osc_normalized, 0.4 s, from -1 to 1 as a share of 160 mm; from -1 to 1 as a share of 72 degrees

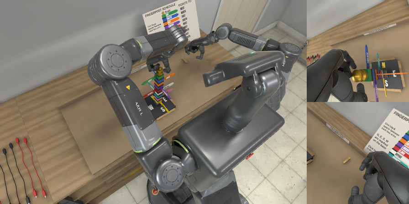R 472 -341 178, -10 29 -95, 94 34 0, 25, tips 16 19 106, 16 75 108, 6 43 74, -10 40 66, -21 39 60. L 397 -46 313, -24 -4 -97, -87 -44 23, 23, tips 17 -20 107, 16 -73 107, 7 -43 74, -10 -40 66, -21 -39 60. Base. Camera -76 328 1004, 43 -31 -85, -57 -82 1

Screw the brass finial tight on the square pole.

[-0.003, -0.002, 0.001, 0.000, 0.000, 0.000, 0.47, 0.000, 0.000, 0.000, 0.000, 0.000, 0.000, 0.000, 0.000, 0.000, 0.000, 0.000, 0.000, 0.000, 0.000, 0.000, -0.001, -0.019, -0.002, -0.001, -0.002, 0.617, 0.52, 0.000, 0.000, 0.000, 0.000, 0.000, 0.000, 0.000, 0.000, 0.000, 0.000, 0.000, 0.000, 0.000, 0.000, 0.000, 0.000, 0.000, 0.000]
